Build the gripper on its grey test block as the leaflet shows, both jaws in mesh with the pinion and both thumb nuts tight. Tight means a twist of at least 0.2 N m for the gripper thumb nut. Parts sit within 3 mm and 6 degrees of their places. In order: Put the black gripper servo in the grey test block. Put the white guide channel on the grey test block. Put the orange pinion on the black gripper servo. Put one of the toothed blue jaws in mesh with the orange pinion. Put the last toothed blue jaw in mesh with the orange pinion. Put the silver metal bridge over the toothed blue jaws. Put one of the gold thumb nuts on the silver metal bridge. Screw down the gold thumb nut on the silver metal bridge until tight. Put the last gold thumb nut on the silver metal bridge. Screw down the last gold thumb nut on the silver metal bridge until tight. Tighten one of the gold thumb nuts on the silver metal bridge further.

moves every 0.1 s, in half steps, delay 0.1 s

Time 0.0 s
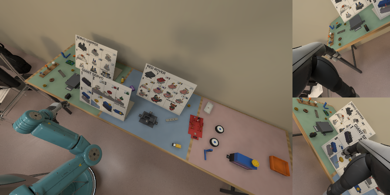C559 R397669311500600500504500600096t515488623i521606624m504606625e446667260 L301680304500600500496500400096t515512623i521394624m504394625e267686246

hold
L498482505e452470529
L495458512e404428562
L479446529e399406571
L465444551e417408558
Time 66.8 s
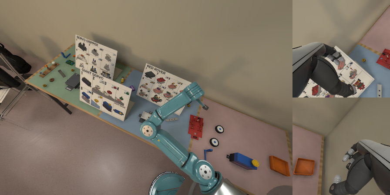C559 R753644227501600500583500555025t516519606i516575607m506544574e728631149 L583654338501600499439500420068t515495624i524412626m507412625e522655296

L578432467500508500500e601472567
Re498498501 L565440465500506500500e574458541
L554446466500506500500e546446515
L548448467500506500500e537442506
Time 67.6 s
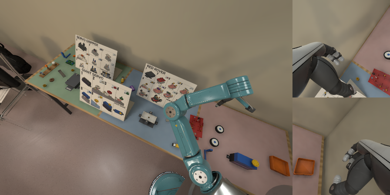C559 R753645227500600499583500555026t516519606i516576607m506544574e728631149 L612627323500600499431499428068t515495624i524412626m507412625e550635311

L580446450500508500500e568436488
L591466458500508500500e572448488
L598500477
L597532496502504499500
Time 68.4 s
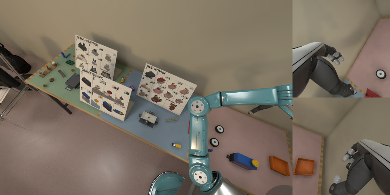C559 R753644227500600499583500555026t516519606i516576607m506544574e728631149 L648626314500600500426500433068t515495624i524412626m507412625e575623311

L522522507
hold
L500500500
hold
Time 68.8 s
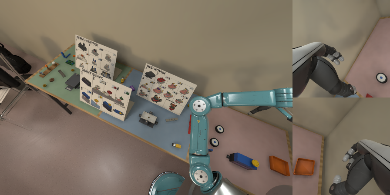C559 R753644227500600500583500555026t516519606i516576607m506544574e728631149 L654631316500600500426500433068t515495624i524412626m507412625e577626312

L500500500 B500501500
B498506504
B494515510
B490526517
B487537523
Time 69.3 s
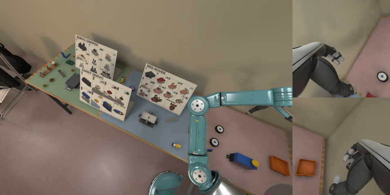C559 R749645232500600500582500557026t516519606i516576607m506544574e723631156 L647631319500600500427500432068t515495624i524412626m507412625e568626315

B484545529
B481552533
B479556536
B478559538
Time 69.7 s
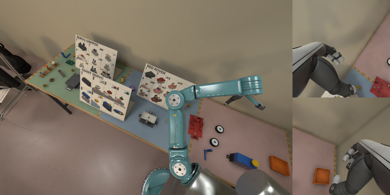C559 R728645252500600500577500563026t516519606i516576607m506544574e710631172 L620631331500600500433500426068t515495624i524412626m507412625e544626320

B477560539
B477559538
B479556536
B481550533
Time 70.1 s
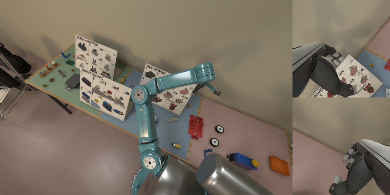C559 R693644279501600499569500572026t516519606i516576607m506544574e685631198 L576631345500600500442500419068t515495624i524412626m507412625e503626325

B484543528
B487535523
B491526517
B495515510
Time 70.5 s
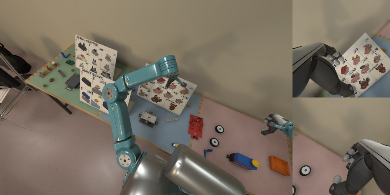C559 R665644297501600499563500578026t516519606i516576607m506544574e664631215 L543631352500600500449500414068t515495624i524412626m507412625e471626325

B499507504
R506502499501500502500 B500508505
B500518511
B500530518
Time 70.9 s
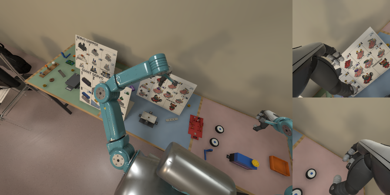C559 R658645302500600500561500580026t516519606i516576607m506544574e657631222 L534631353500600500452500413068t515495624i524412626m507412625e460626326

B499541525
R496500502 B499551530
B499557534
B498562537
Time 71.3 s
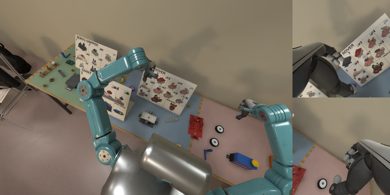C559 R632644321500600500554500584026t516519606i516576607m506544574e636631243 L505631363500600500459500409068t515495624i524412626m507412625e432626329

B498564539
B498564539
B498562538
B498558536
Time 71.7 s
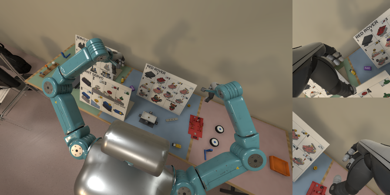C559 R597644343500600500545500589026t516519606i516576607m506544574e614631263 L466631371500600500469500405068t515495624i524412626m507412625e402626330

B498551532
B499543527
B500534521
B500523514
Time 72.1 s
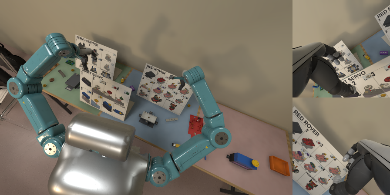C559 R562644360501600500536500593026t516519606i516576607m506544574e587631281 L429631374500600500478500402068t515495624i524412626m507412625e370626327

B500511507
B501505504
B504510507
B508522515
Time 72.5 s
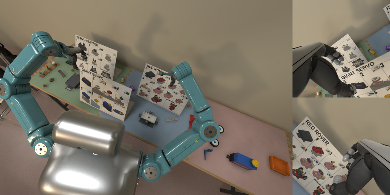C559 R553644364500600500533500594026t516519606i516576607m506544574e579631287 L419631375500600500481500402068t515495624i524412626m507412625e360626326

B513534523
B516544529
B518551534
B519556538
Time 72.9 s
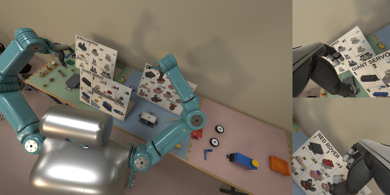C559 R528645380500600500525500597026t516519606i516576607m506544574e556631308 L394631380500600500489500401068t515495624i524412626m507412625e335626327

B520560540
B521561541
B521559540
B520556538
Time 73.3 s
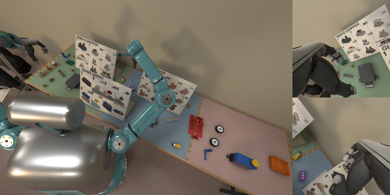C559 R490644398500600500515500599026t516519606i516576607m506544574e530631327 L357631385500600500500500400068t515495624i524412626m507412625e308626325

B518551534
B515543529
B512534524
B509524517
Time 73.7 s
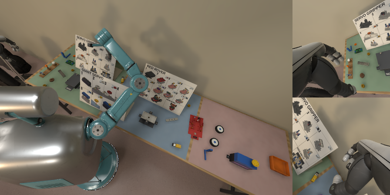C559 R447644414501600500503500600026t516519606i516576607m506544574e494631349 L317632385500600500511500401068t515495624i524412626m507412625e274626320

B505513509
B503505504
B508506506
B517512513
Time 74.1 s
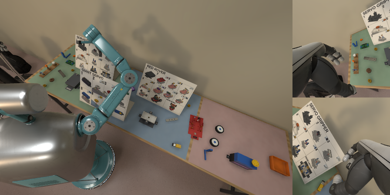C559 R438644417500600500501500600026t516519606i516576607m506544574e487631353 L309631384500600500514500401068t515495624i524412626m507412625e268626319

B527520521
B535527528
B541533534
B546537538
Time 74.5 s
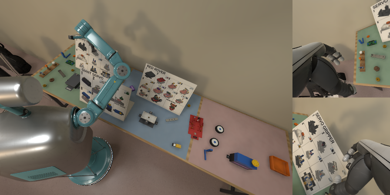C559 R420644429500600500495500600026t516519606i516576607m506544574e474631367 L293631388500600500520500402068t515495624i524412626m507412625e257626321

B549539540
B550540541
B550540541
B548538539
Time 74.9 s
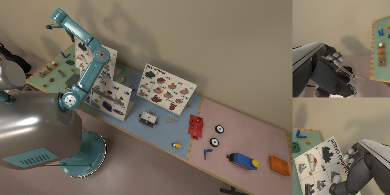C559 R380645450500600500483500599026t516519606i516576607m506544574e440631395 L258631394500600500531500405068t515495624i524412626m507412625e230626323

B543534536
B538529532
B531524526
B523518519
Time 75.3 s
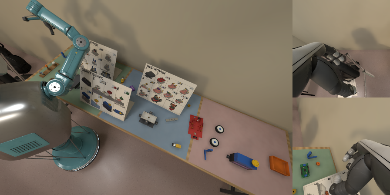C559 R337644466500600500471500596026t516519606i516576607m506544574e401631420 L223631396500600500543500410068t515495624i524412626m507412625e203626321

B514511511
hold
hold
hold
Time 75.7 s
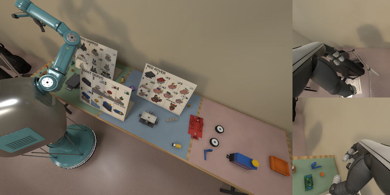C559 R326644469501600500468500595026t516519606i516576607m506544574e395631424 L214632395500600500545500411068t515495624i524412626m507412625e198626321

hold
hold
hold
hold
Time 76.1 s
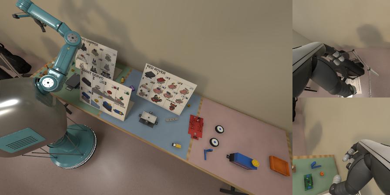C559 R327644468500600500468500595026t516519606i516576607m506544574e395631423 L215631395500600500545500411068t515495624i524412626m507412625e199626321

R502530513500508500500
R503562528500518500500
R504584538500526500500
R504592543500528500500
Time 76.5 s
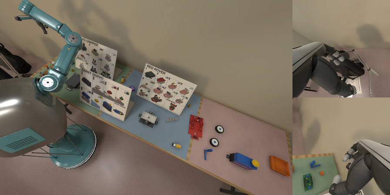C559 R327651471500600500474500597026t516519606i516576607m506544574e396634424 L215631395500600500545500411068t515495624i524412626m507412625e198626321

R505598545500528500500
R507598546500530500500e495534512
R507598546500530500500e488526511
R505598545500530500500
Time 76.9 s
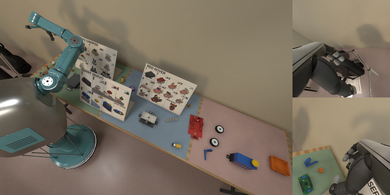C559 R328671480500600500495500600026t516519606i516576607m506544574e394641427 L215631395500600500545500411068t515495624i524412626m507412625e198626321

R504598543503530501500
R505600545503530501500
R505598545500528500500
R504596543500528500500
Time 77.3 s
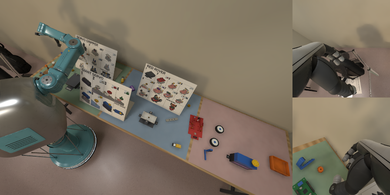C559 R329695491500600500520500598026t516519606i516576607m506544574e387651431 L215631395500600500545500411068t515495624i524412626m507412625e198625320

R504594543502528499500e455536514
R505590540502526499500e454536512
R502572530503522501500e462532508
R499550521501514502500
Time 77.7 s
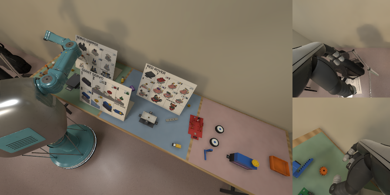C559 R330715500500600499539500592026t516519606i516576607m506544574e378659433 L215632395500600500545500411068t515495624i524412626m507412625e198626321

R500526509500508500500
hold
hold
hold
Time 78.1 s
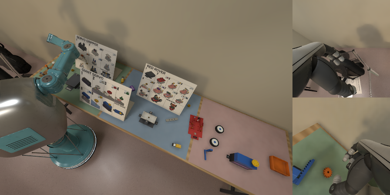C559 R330719502500600499544500590026t516519606i516576607m506544574e376661433 L215631395500600500545500411068t515495624i524412626m507412625e198626321

hold
hold
R502520504500508500500
R504540507502520499500
R505556511502526499500
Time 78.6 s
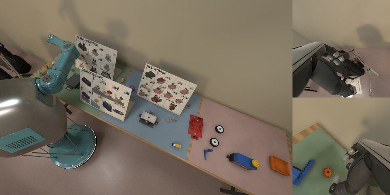C559 R330722502500600500548500588026t516519606i516576607m506544574e373663433 L215631395500600500545500411068t515495624i524412626m507412625e198626321

R505562511500526500500
R504558507501518502500
R501550502
R503536501
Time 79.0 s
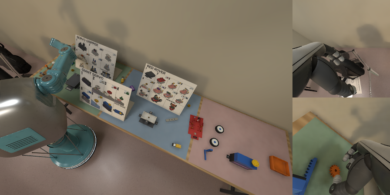C559 R331733504500600500561500580026t516519606i516576607m506544574e367669433 L215631395500600500545500411068t515495624i524412626m507412625e198626321

R500522500
R500510500
R500504500
Ri500500501
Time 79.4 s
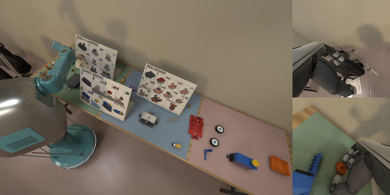C559 R331738504500600501561500579026t516519606i516576607m506544574e366672432 L215631395500600500545500411068t515495624i524412626m507412625e198626321

hold
Rt501502500i500498501
Rt501504500i500495500
hold
Ri500495500
Rt500502500i500496500
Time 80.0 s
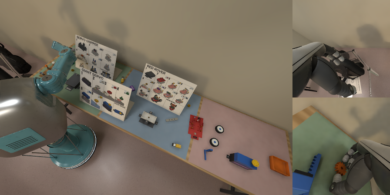C559 R331738504500600501561499579021t517521606i517572607m506544574e366672432 L215631395500600500545500411068t515495624i524412626m507412625e198626321

Ri500496501
Rt500497501i501496501
Ri501496501
Rt500496500i501495500
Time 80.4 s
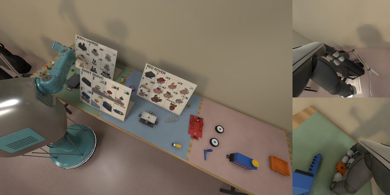C559 R331738504500600501561499579018t517523606i517568607m506544574e366672432 L215631395500600500545500411068t515495624i524412626m507412625e198626321

Ri500495500
Ri500495500
Ri500495500
hold
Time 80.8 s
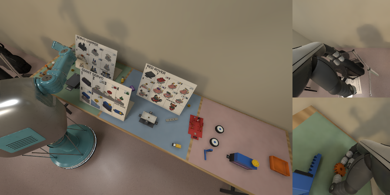C559 R331738504500600501561500579019t517519606i518563607m506544574e366672432 L215631395500600500545500411068t515495624i524412626m507412625e198626321

Rt500502500i500499500
Rt500504500i500499499m500500497
hold
Rt500504499i501496499m500500497
Rm500500497
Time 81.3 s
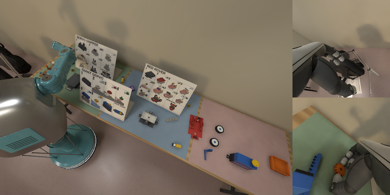C559 R331738504500600501561500579017t517521607i518563608m506544572e366672432 L215631395500600500545500411068t515495624i524412626m507412625e198626321

Rm500500497
R500502500m500500497
R500496500
R500490500m500500497
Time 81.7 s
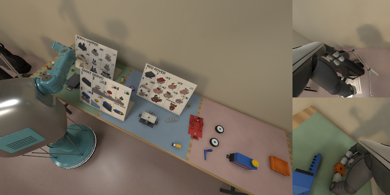C559 R331738504500600501561499579016t517522607i518563608m506544569e366672432 L215631395500600500545500411068t515495624i524412626m507412625e198626321

R500484500
R500480500
R500474500m500501498
R500466500e504476503
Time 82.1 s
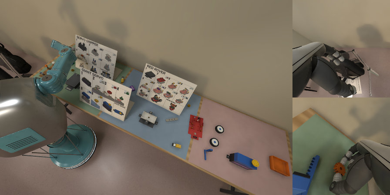C559 R331735504500600501561500579016t517522606i518563609m506544566e367670433 L215631395500600500545500411068t515495624i524412626m507412625e198626321

R500446500
R500426500
R500412500
R499402498
